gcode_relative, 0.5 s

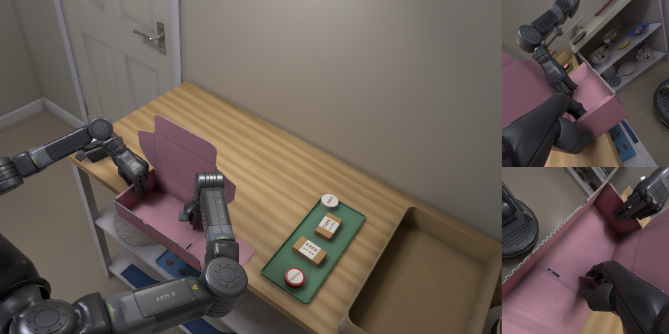R 528 -115 891, 14 -37 -92, 2 93 -37, 13, tips 20 61 113, 20 80 125, 3 99 122, -13 109 120, -27 101 104. L 489 133 908, 4 -13 -99, -1 99 -13, 5, tips 15 -36 123, 23 -56 124, 6 -55 123, -10 -44 55, -22 -42 51. Base. Camera -51 -589 1893, 62 36 -70, 58 -81 9

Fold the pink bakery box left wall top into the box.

T1 G91 G1 X0.4 Y-0.1 Z-0.3 A0.0 B0.0 C0.0 S0.0
T1 M100 (middle) 1.1 -2.8 1.1
T2 G91 G1 X0.6 Y-0.1 Z1.9 A-0.3 B0.7 C-0.4 S0.0
T2 M100 (thumb) -0.5 4.5 1.7
T2 M100 (index) -0.2 -1.0 0.3
T2 M100 (middle) 0.2 -1.5 0.5
